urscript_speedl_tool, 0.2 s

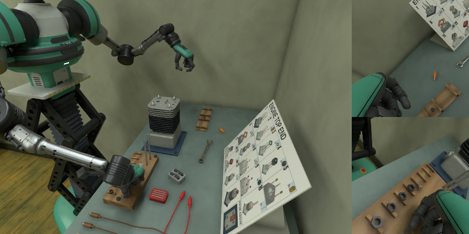R -167 563 480, 0 100 0, 1 0 100, 3, tips 18 33 106, 19 59 107, 7 44 70, -10 40 61, -21 39 55. L 40 309 1010, 0 100 0, -89 0 45, 10, tips 18 -29 106, 17 -64 108, 6 -43 74, -10 -40 66, -22 -39 59. Base. Camera 582, -1 49 87, 100 1 0

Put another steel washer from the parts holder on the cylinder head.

speedl(in_tool([-0.001, 0.000, -0.021, 0.00, 0.00, 0.00]), a=5) # right
rq_move(255) # right
set_thumb([0.000, 0.000, 0.000]) # right
set_index([0.000, 0.000, 0.000]) # right
set_middle([0.000, 0.000, -0.006]) # right
set_ring([0.000, 0.000, -0.006]) # right
set_little([-0.001, 0.002, -0.005]) # right
speedl(in_tool([0.000, 0.000, 0.000, 0.00, 0.00, 0.00]), a=5) # left
rq_move(228) # left
set_thumb([0.000, 0.000, 0.000]) # left
set_index([0.000, 0.000, 0.000]) # left
set_middle([0.000, 0.000, 0.000]) # left
set_ring([0.000, 0.000, 0.000]) # left
set_little([0.000, 0.000, 0.000]) # left
set_base([0.000, 0.000, 0.00])
